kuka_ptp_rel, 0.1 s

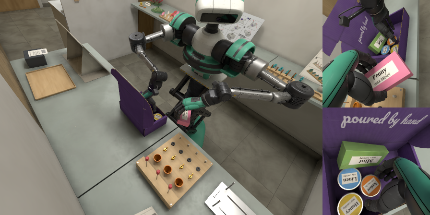R joints 86 22 -89 99 58 -93 124, 486 16 873, -11 31 -94, 70 -65 -30, 58, tips 15 11 125, 21 83 125, 4 84 125, -12 84 122, -27 85 109. L joints 87 88 -78 131 93 -49 -15, 425 214 974, 16 1 -99, -56 82 -8, 52, tips 15 -14 125, 21 -81 126, 4 -81 125, -12 -80 122, -27 -75 109. Torso joints 239. Base. Camera 903 476 1574, -51 -45 -73, -74 67 11

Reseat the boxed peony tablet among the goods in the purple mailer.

R: PTP_REL {A1 1.15, A2 -0.10, A3 0.09, A4 0.33, A5 -0.09, A6 -0.76, A7 -1.97}
R: GRIP(35.2)
R: SET_thumb({thumb_x 0.1, thumb_y 2.0, thumb_z 0.0})
R: SET_index({index_x 0.0, index_y -1.4, index_z 0.0})
R: SET_middle({middle_x 0.0, middle_y -2.0, middle_z 0.0})
R: SET_ring({ring_x 0.0, ring_y -2.2, ring_z 0.0})
R: SET_little({little_x 0.0, little_y -1.8, little_z 0.1})
L: PTP_REL {A1 -0.23, A2 0.89, A3 0.13, A4 -1.00, A5 2.48, A6 -0.17, A7 -3.67}
L: GRIP(37.2)
